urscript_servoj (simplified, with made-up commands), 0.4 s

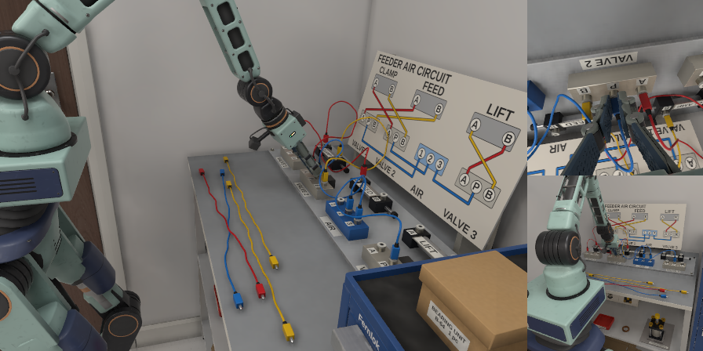R joints -13 46 -3 110 3 -14 -1, 649 111 72, 61 8 -79, -15 99 -2, 12. Torso joints 400. Base. Camera 272 -794 504, 23 87 -43, 97 -25 2
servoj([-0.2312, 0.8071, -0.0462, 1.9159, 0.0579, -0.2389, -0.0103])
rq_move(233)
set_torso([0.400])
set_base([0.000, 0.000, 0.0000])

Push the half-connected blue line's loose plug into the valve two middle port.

servoj([-0.2318, 0.8054, -0.0464, 1.9176, 0.0582, -0.2380, -0.0101])
rq_move(206)
set_base([0.000, 0.000, 0.0001])
